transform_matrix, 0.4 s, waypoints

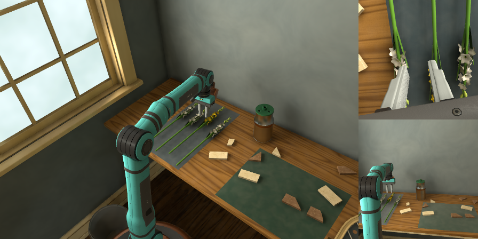R 692 -50 144, -11 2 -99, 13 99 0, 29. Camera -494 -658 1281, 63 41 -66, 46 -88 -11
matrix: -0.985 0.133 -0.108 0.692 0.132 0.991 0.019 -0.050 0.110 0.004 -0.994 0.144; gripper: 0.029

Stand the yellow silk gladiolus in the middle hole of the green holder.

matrix: -0.953 0.277 -0.122 0.679 0.275 0.961 0.035 -0.005 0.127 0.000 -0.992 0.058
